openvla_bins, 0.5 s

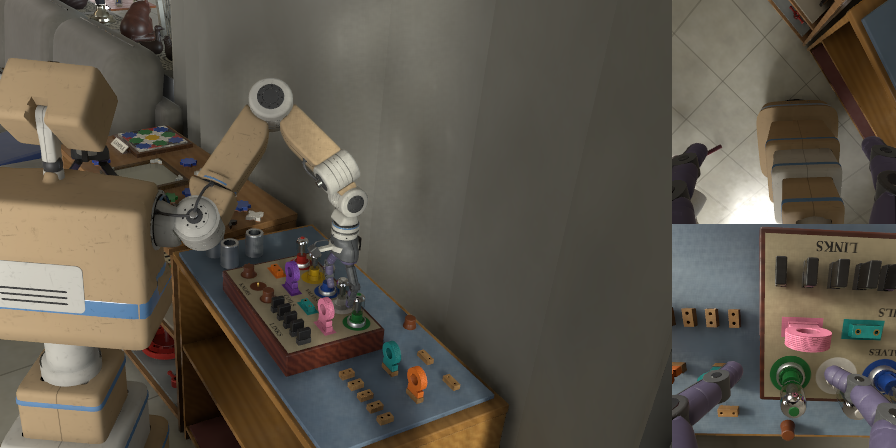R 9 153 1664, -7 88 46, -48 -44 76, 69, tips 0 -43 146, 0 43 147. L -611 -75 1865, -6 89 46, 100 8 -2, 126, tips 0 75 146, 0 -74 147. Base. Camera 1079, 6 -89 -46

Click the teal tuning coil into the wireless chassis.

201 173 111 127 127 126 142 128 128 128 128 128 128 129 128 128 128 128 128 255 128 128 128 128 128 128 128 128 128
